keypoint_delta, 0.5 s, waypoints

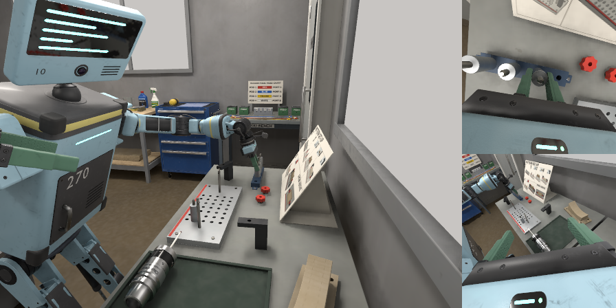R -269 118 367, 63 43 64, 71 -1 -70, 110. L 117 442 1124, 34 94 -8, -21 0 -98, 27. Base. Camera 508, -1 32 95, 100 2 0

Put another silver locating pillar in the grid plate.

L487453475502500520494500467
